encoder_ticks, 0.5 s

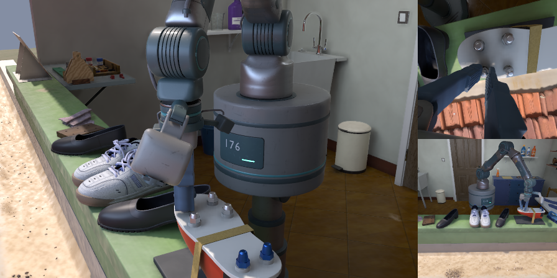R joints -18 43 94 0 43 69, 598 180 143, 0 0 -100, 78 63 0, 12. Torso joints 327. Base. Camera 1059 599 470, -74 -59 -33, -62 79 -1
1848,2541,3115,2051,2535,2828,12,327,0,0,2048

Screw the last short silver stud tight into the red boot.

1854,2540,3121,2048,2534,3584,8,327,0,0,2048
